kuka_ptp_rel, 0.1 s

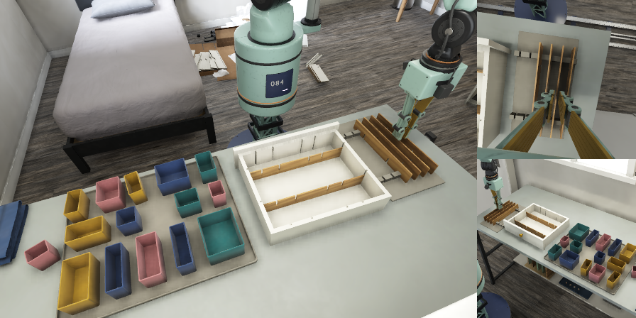R joints -22 40 126 0 14 -158, 595 226 86, 0 0 -100, 0 100 0, 13. Torso joints 150. Camera 1055 -462 713, -64 18 -75, 32 95 -5

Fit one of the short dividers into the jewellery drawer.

PTP_REL {A1 0.02, A2 0.91, A3 -0.07, A4 0.06, A5 -0.80, A6 -0.07}
